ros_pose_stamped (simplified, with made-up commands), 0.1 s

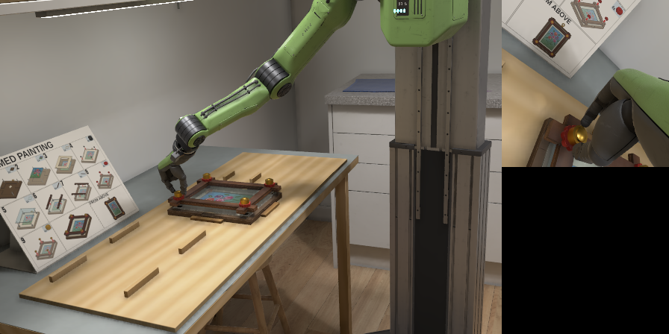R 356 -608 83, -22 0 -97, -1 -100 0, 13, tips 12 27 125, 15 65 125, 7 45 63, -10 43 55. Base. Camera 1536 530 648, -77 -56 -30, -57 82 -7
pose: {position: {x: 0.3555, y: -0.6077, z: 0.0832}, orientation: {x: 0.994, y: -0.004, z: -0.112, w: 0.002}}
gripper: {position: 0.0134}
thumb: {thumb_x: 0.0121, thumb_y: 0.0265, thumb_z: 0.1245}
index: {index_x: 0.0152, index_y: 0.0652, index_z: 0.1255}
middle: {middle_x: 0.0068, middle_y: 0.0446, middle_z: 0.0625}
ring: {ring_x: -0.0101, ring_y: 0.0432, ring_z: 0.0553}
base: {forward: 0.0000, left: 0.0000, turn_left: 0.000}

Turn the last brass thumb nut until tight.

pose: {position: {x: 0.3558, y: -0.6069, z: 0.0817}, orientation: {x: 0.957, y: 0.235, z: -0.163, w: 0.044}}
gripper: {position: 0.0169}
thumb: {thumb_x: 0.0124, thumb_y: 0.0238, thumb_z: 0.1245}
index: {index_x: 0.0156, index_y: 0.0669, index_z: 0.1256}
middle: {middle_x: 0.0067, middle_y: 0.0447, middle_z: 0.0625}
ring: {ring_x: -0.0101, ring_y: 0.0433, ring_z: 0.0552}
base: {forward: -0.0001, left: 0.0000, turn_left: -0.001}
